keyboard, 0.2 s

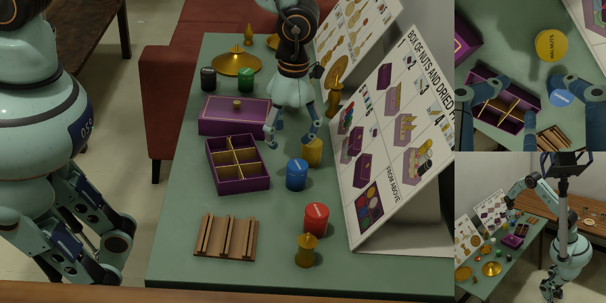R 125 606 875, -1 100 1, 28 1 -96, 62, tips 0 -39 146, 34 19 147, -34 20 147. Base. Camera 1476, 0 60 80, 100 0 0

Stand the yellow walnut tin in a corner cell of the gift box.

> d36 w11 q1
